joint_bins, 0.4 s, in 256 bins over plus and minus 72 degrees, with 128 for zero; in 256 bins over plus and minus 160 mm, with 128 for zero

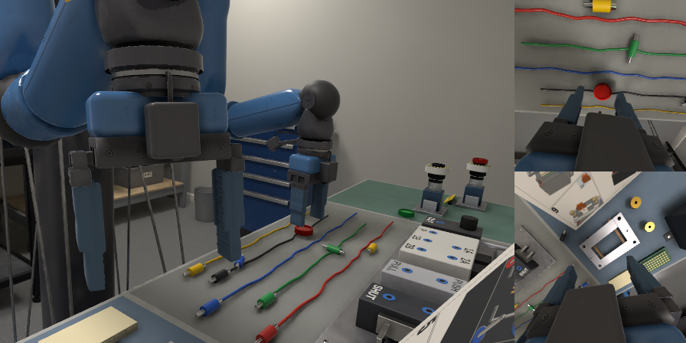R joints 10 11 112 0 -114 17, 496 -290 143, 14 -2 -99, -46 -89 -4, 94. L joints -8 -5 111 0 -106 1, 398 172 39, 0 1 -100, -12 -99 0, 59. Torso joints 772. Base. Camera 701 -483 273, -54 82 -21, 83 56 7

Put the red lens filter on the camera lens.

128 128 128 128 128 128 255 127 128 127 128 130 127 159 128 128 128 128
